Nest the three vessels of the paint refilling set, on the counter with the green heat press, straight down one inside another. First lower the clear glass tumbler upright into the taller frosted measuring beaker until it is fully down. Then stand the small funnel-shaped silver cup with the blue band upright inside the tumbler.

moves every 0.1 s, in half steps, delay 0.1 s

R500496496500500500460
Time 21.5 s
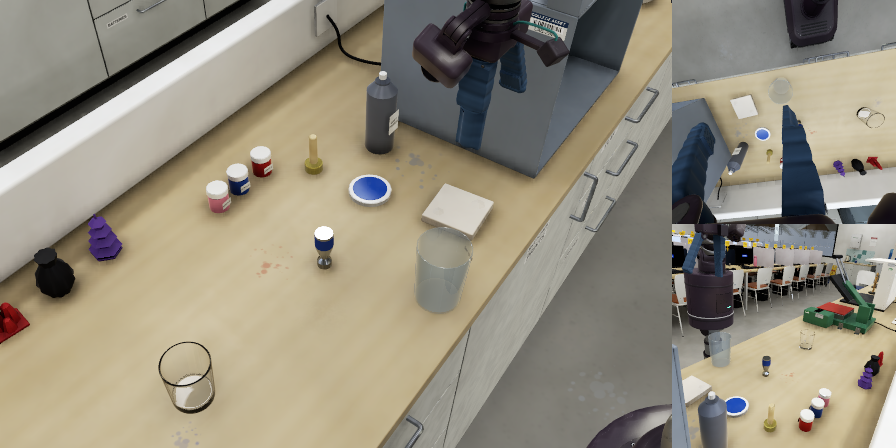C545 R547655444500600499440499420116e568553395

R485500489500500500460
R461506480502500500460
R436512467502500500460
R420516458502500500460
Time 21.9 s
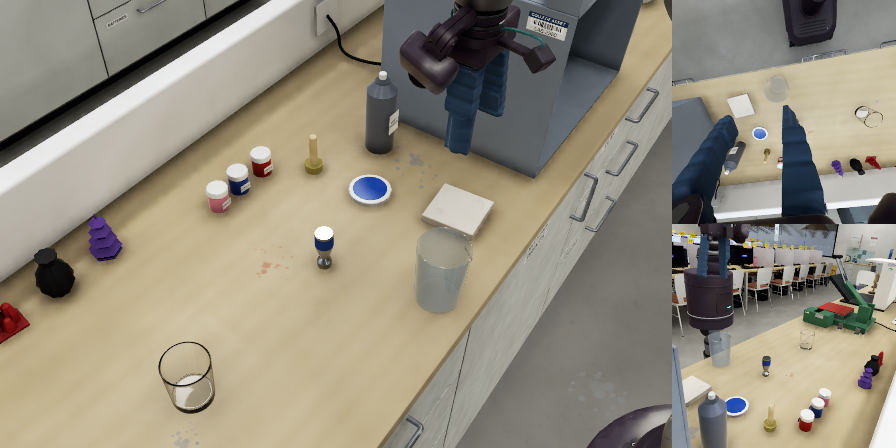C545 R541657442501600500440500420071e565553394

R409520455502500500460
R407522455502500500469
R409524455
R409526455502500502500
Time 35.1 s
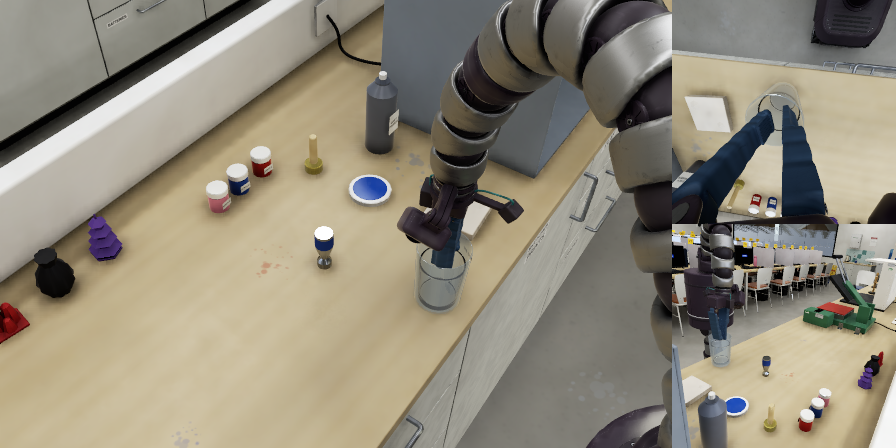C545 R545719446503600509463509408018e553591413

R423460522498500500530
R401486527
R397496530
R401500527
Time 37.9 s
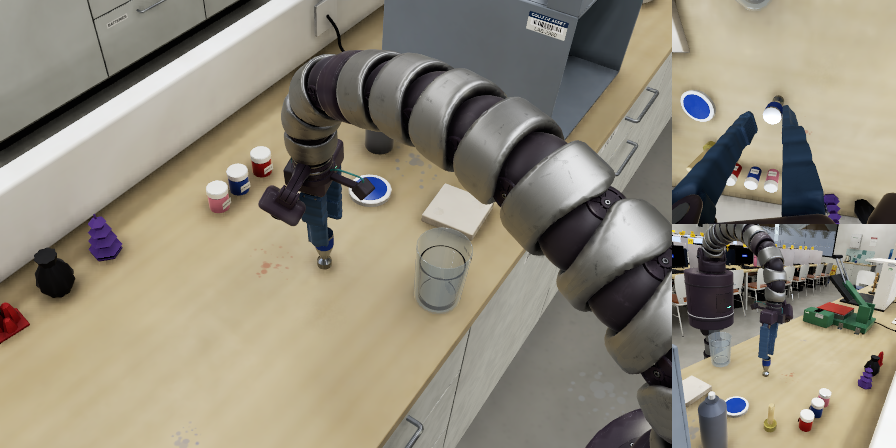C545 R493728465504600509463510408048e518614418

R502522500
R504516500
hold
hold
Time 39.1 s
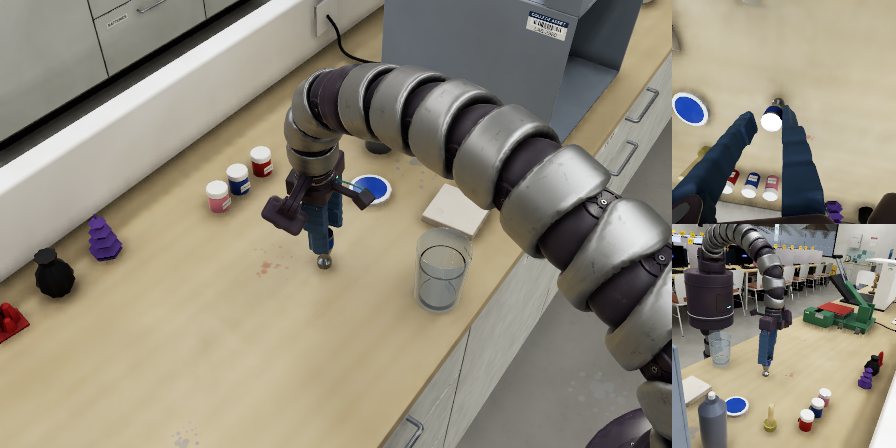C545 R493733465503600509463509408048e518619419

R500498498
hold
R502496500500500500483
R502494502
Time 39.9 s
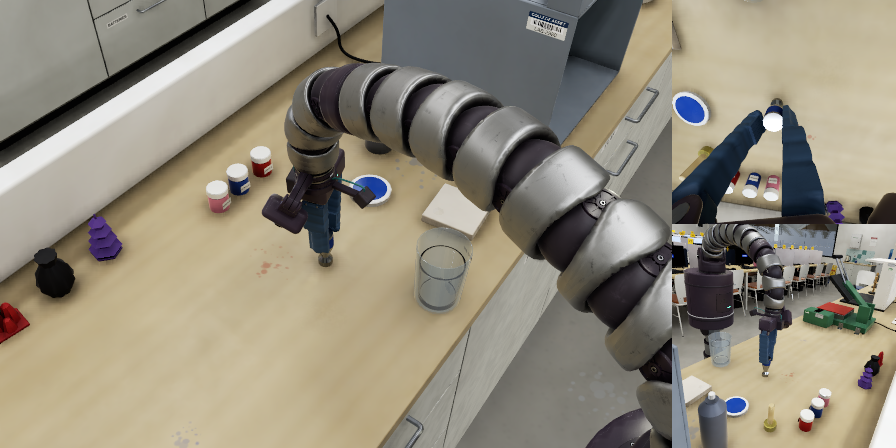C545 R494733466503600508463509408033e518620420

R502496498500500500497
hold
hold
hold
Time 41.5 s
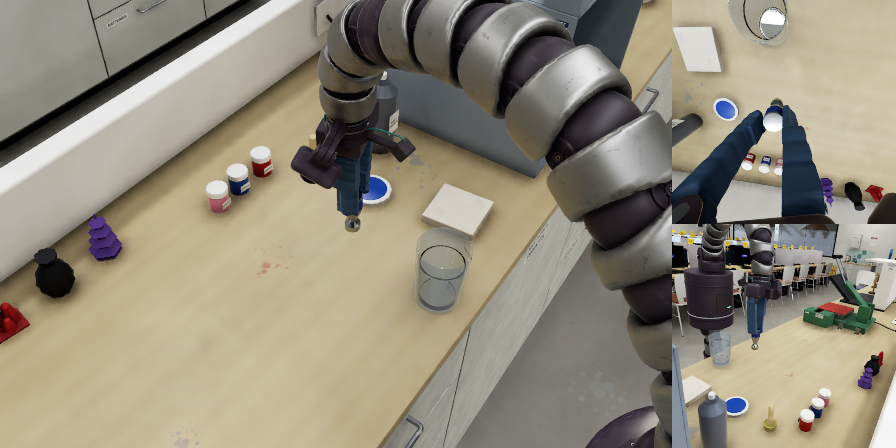C545 R508703460502600509463510408033e528591412

R596458459
R600470459
R600478459
R592486463
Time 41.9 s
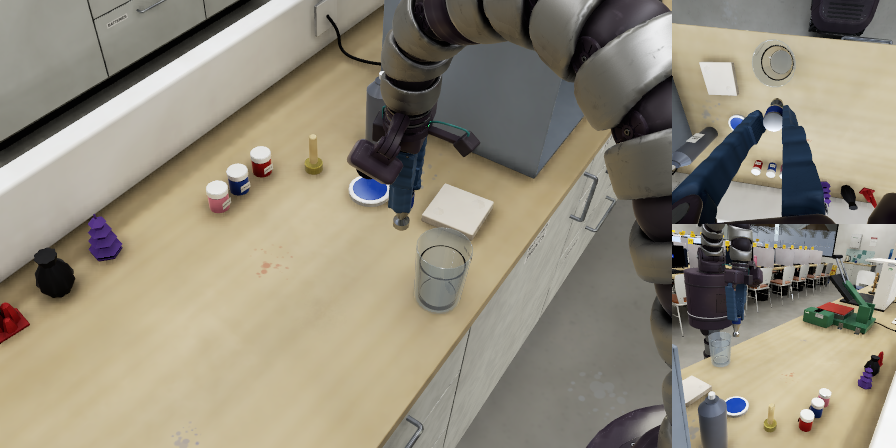C545 R529695452502600509463509408033e543576406

R580492468
R561504473
R537508486
R518506493
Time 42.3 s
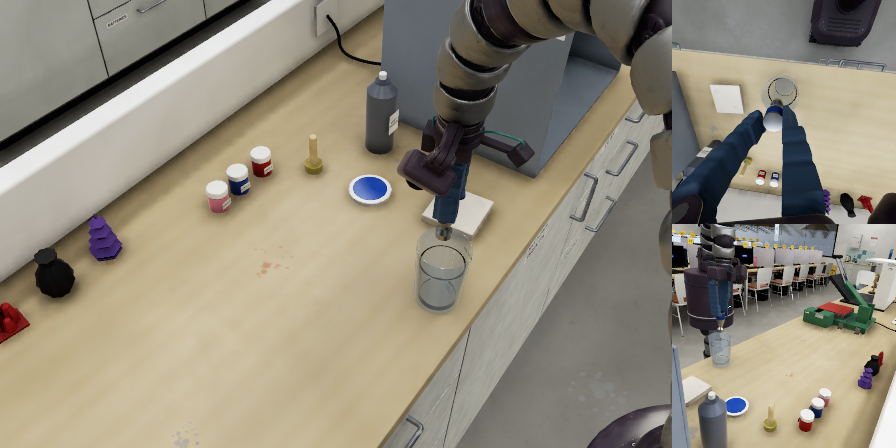C545 R544695446502600509463509408033e556571403

R506500496500500498500
hold
R502496496500500498500
R502500496
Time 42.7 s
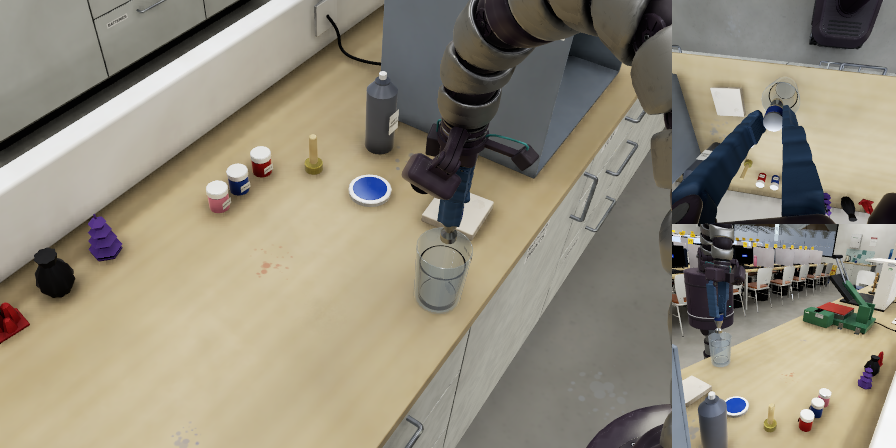C545 R545696445503600509463509408033e556572403

R500516496
R500536496
R500554494
R500564496
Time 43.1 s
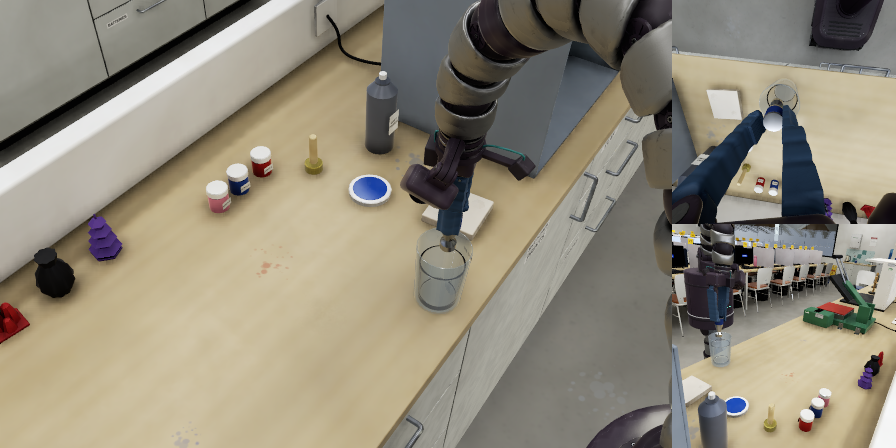C545 R545702445504600508463509407033e555575405

R498566498
R500560498
R500550498
R500544498
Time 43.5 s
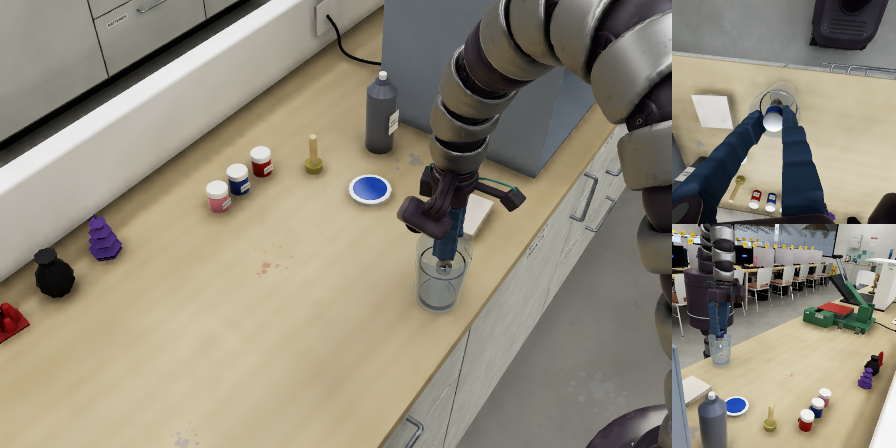C545 R545717445504600508463509407033e552586410

R502538498
R502532502
R500524502
R500520498
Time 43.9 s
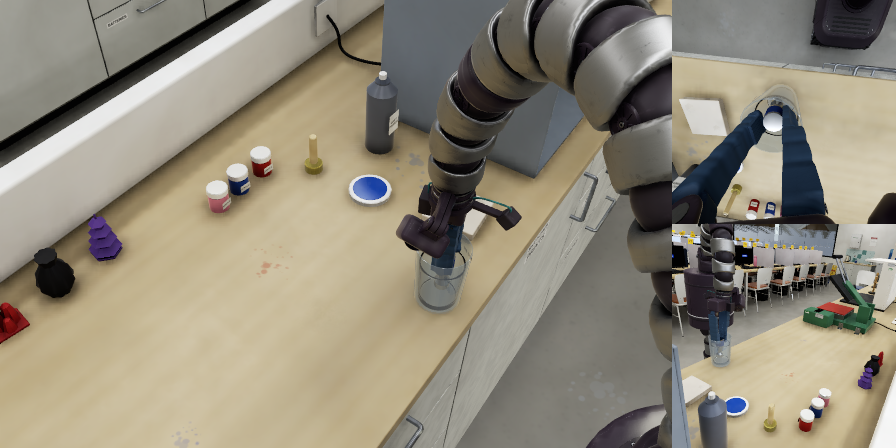C545 R545726445504600508463509408033e551593413

R500516496
R500510496
R500502496
hold
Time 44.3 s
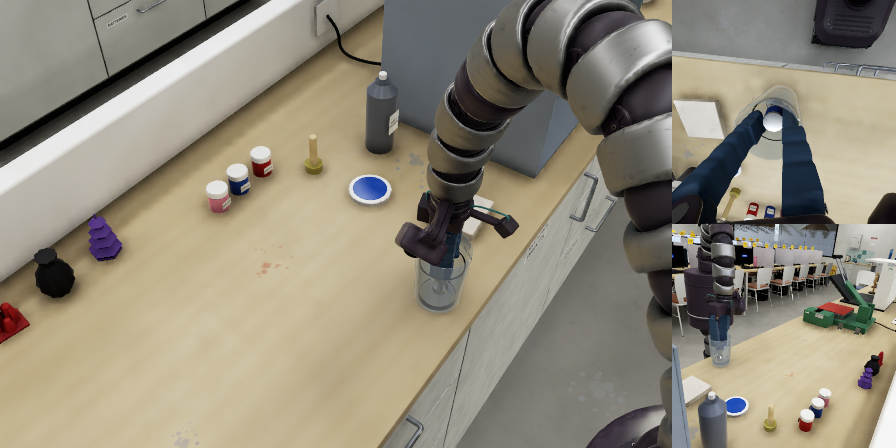C545 R545729445504600509463510408033e551597415

hold
R500496498500500500500
hold
hold
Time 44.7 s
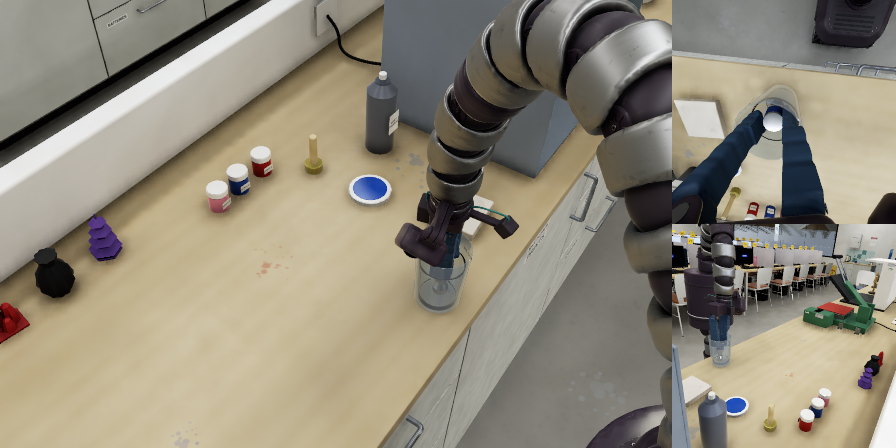C545 R545729445504600509463510408033e550597414

hold
R500496498500500500504
hold
hold
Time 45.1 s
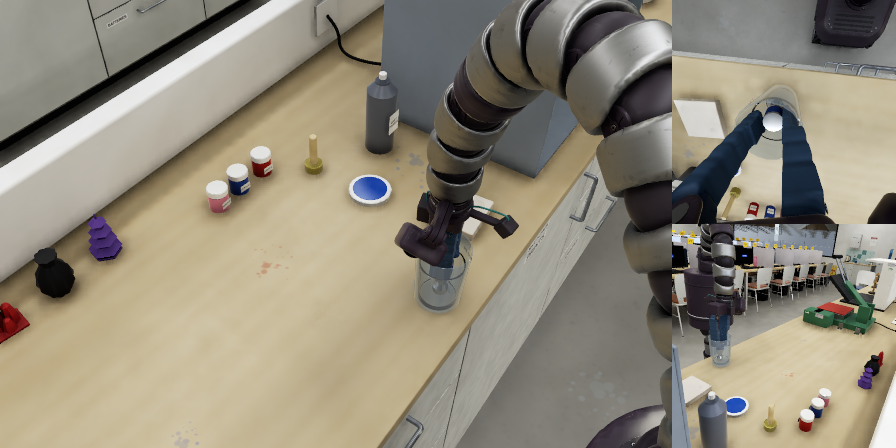C545 R545729445504600509463510408036e550597414

hold
hold
hold
R502494496
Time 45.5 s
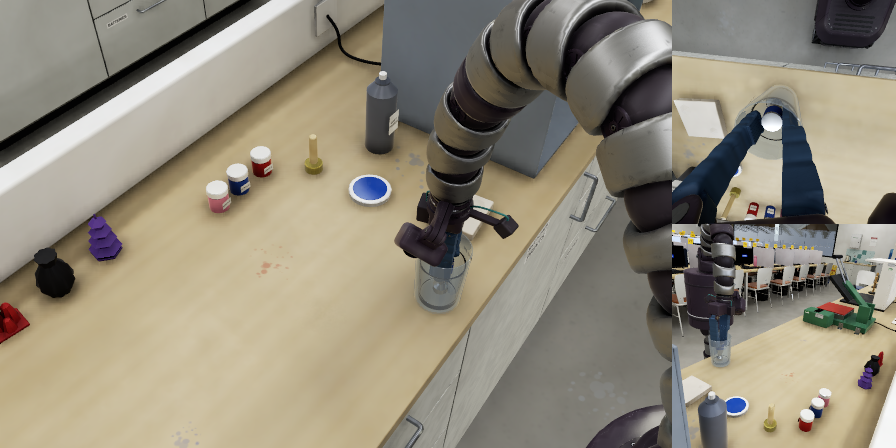C545 R545729445504600509463510408036e550597414

R502490496500500502500
R500482496
R500474496
R500464494
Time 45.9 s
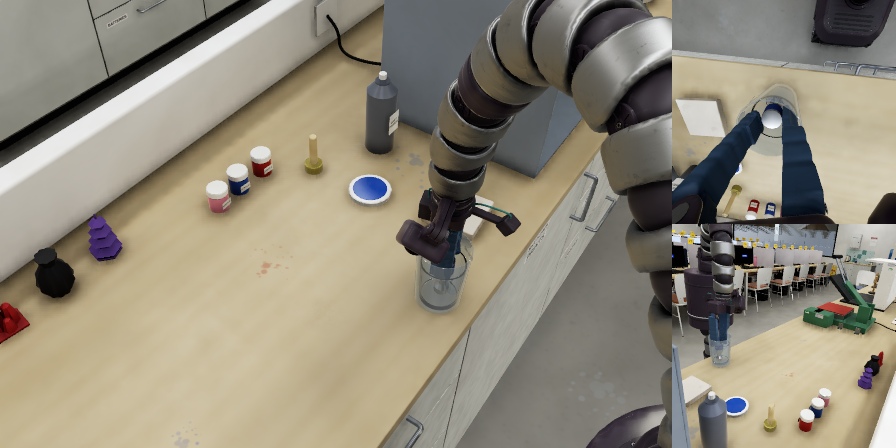C545 R545727445503600509463509408037e552595414

R500452494
R500436494
R502422496
R503410488
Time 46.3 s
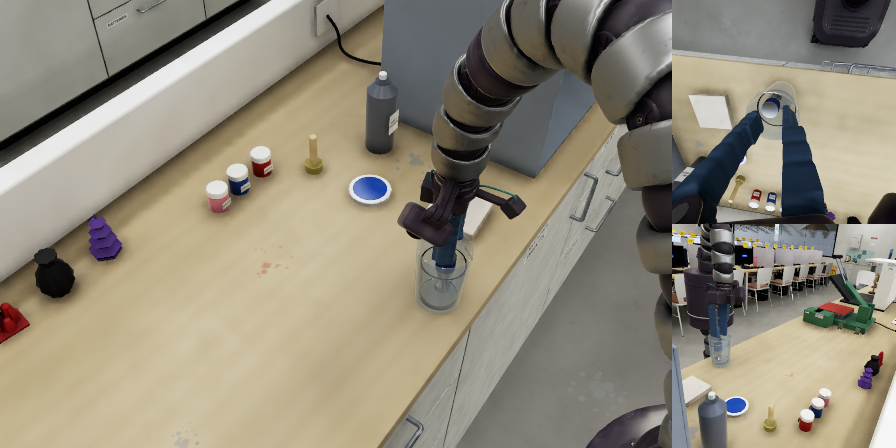C545 R545715444503600509463510408037e553587410

R507404478498500498538
R512416463
R514434455
R514456457
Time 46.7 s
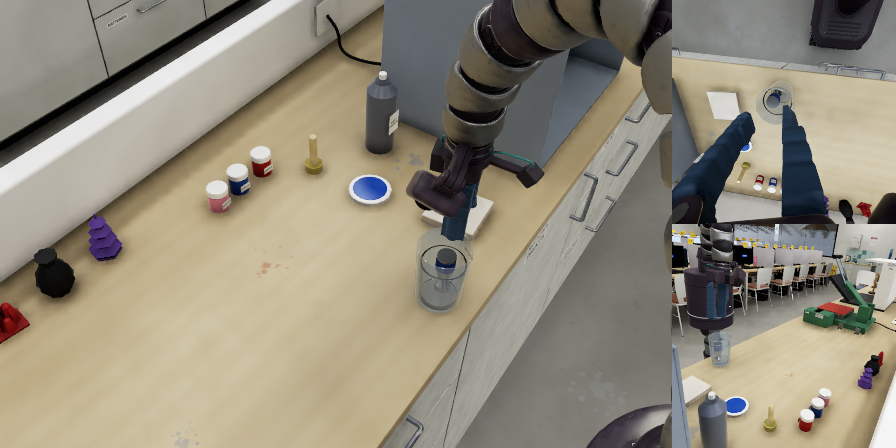C545 R547697439503599510463510408061e557572401

R510470469
R505486482
R501494490
hold
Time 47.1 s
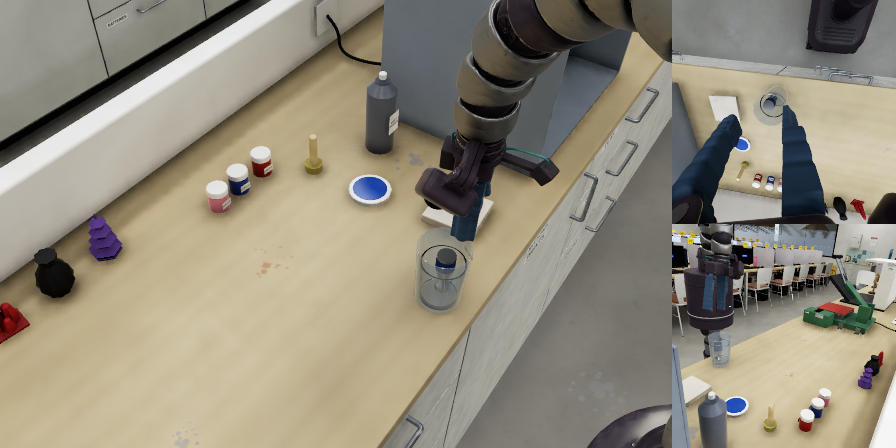C545 R548692434503600509463510408075e560566394

hold
hold
hold
hold
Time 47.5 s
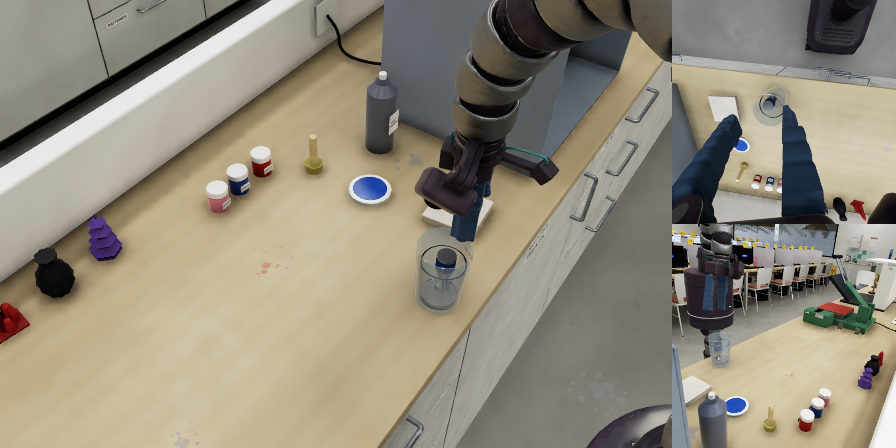C545 R548692434504600508463509408075e560566394

hold
hold
hold
hold
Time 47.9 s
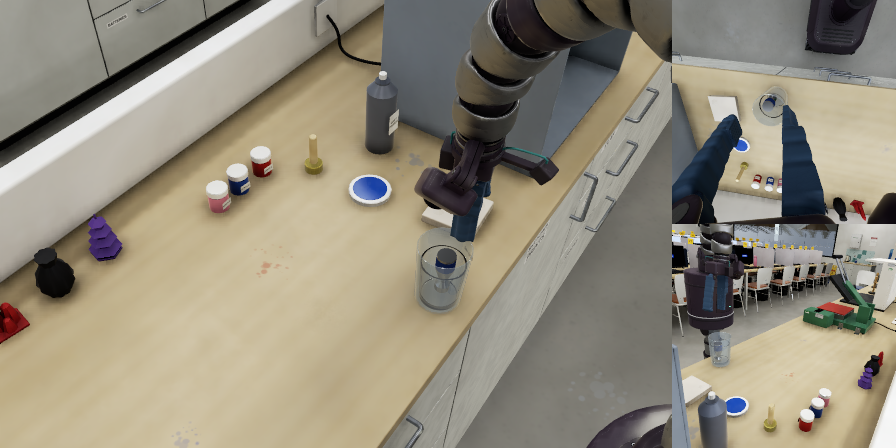C545 R548692434504600508463509408075e560566394

hold
hold
hold
hold
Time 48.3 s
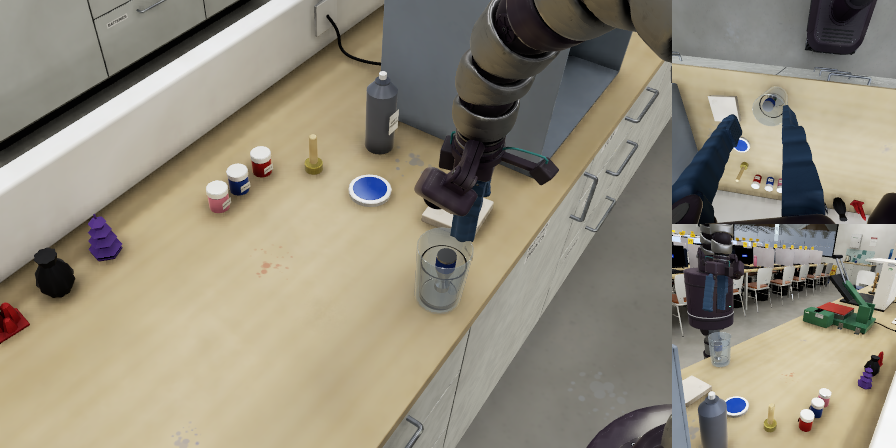C545 R548692434504600508463509408075e560566394

hold
hold
hold
hold
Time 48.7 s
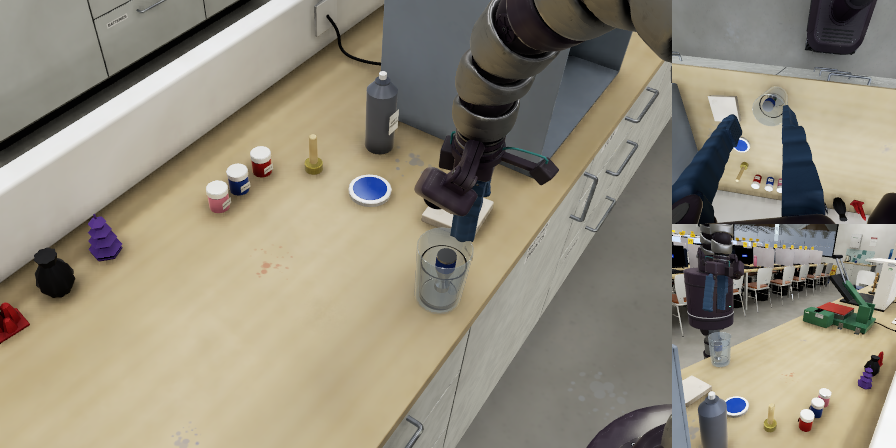C545 R548692434504600508463509408075e560566394

done
